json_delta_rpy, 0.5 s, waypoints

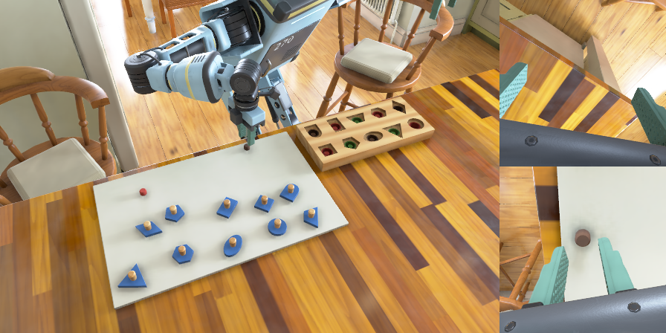R 342 -453 60, 0 0 -100, 99 -13 0, 33. L 487 291 246, 0 0 -100, 0 100 0, 110. Base. Camera 951 -1018 853, -49 46 -74, 69 73 0

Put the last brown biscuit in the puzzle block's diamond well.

{"right": {"position": {"x": 0.2, "y": 0.4, "z": -24.5}}, "left": {"position": {"x": 0.0, "y": -0.1, "z": 0.0}}}
